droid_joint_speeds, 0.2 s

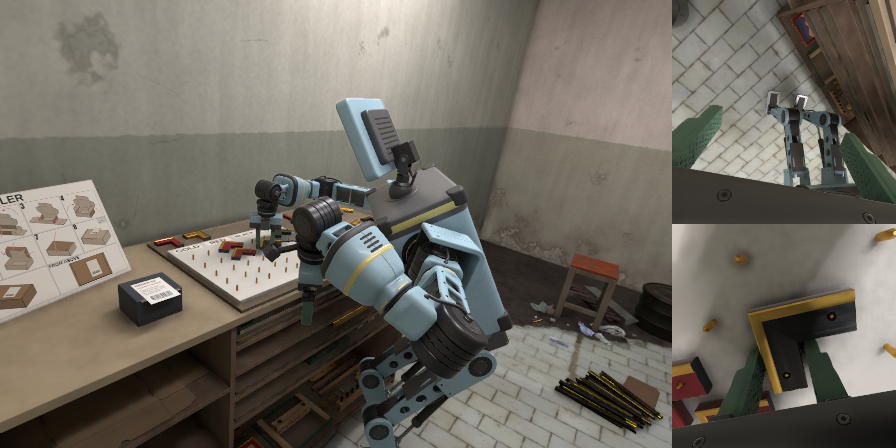R joints 116 38 -80 94 -93 97 142, 551 -201 898, 1 0 -100, -100 -6 -1, 38. L joints 132 84 -72 118 -62 105 -138, 370 382 1043, 1 -26 -97, 0 -97 26, 110. Torso joints 354. Base. Camera 367 1129 1486, -5 -94 -34, -99 1 11

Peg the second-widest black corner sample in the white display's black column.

[0.00, 0.01, 0.00, 0.01, 0.00, -0.01, -0.02, 0.59, 0.00, 0.00, 0.00, 0.00, 0.00, 0.00, 0.00, 0.00, 0.000, 0.000, 0.000, 0.00]
